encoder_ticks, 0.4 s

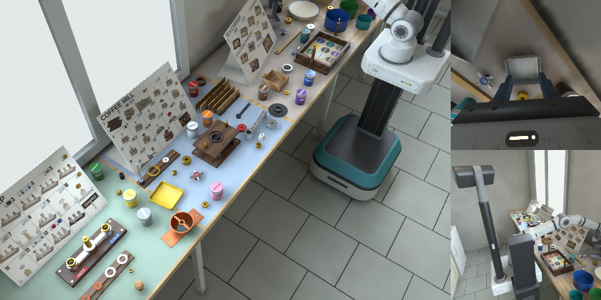R joints 95 66 49 2 63 -59, 5 -737 94, 3 -3 -100, -60 -80 1, 51. Torso joints 595. Base. Camera 1830 284 1410, -50 -37 -78, -60 80 0
3128,2803,2605,2075,2766,1374,51,595,0,0,2048

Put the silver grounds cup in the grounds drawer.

3124,2807,2612,2050,2774,1393,51,595,0,0,2048
